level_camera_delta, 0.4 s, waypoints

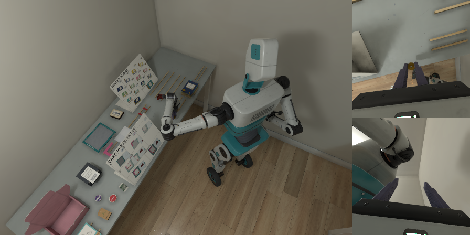R 575 1237 962, -35 -89 28, 41 12 90, 90. L -103 1412 890, 1 100 1, 60 -1 80, 23. Base. Camera 1487, -5 85 53, 100 6 0

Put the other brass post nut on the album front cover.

R500500500 L539487578499439500478 B501500500
